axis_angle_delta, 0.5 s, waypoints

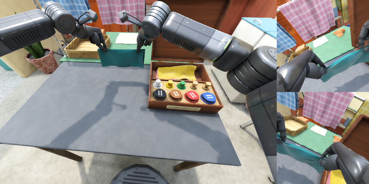R 651 56 1011, 14 27 -95, 99 0 14, 0, tips 16 42 124, 16 58 125, 7 45 62, -10 43 56, -22 42 51. L 653 230 1011, 14 -27 -95, -99 0 -14, 0, tips 15 -38 125, 16 -52 126, 6 -45 63, -10 -43 56, -22 -42 51. Base. Head 5 42. Camera 142 9 1286, 64 6 -76, 9 -100 -1

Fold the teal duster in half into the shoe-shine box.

right position: 0.0 -0.2 0.1; thumb: 0.0 0.8 -0.2; index: 0.2 -0.9 -0.3; middle: 0.0 0.0 0.0; ring: 0.0 0.0 0.0; little: 0.0 0.0 0.0
left position: 0.0 -0.2 0.1; thumb: 0.3 -2.5 -1.1; index: 0.5 2.5 -1.2; middle: 0.0 0.0 0.1; ring: 0.0 0.0 0.0; little: 0.0 0.0 0.0
base: 0.0 0.0 0.0
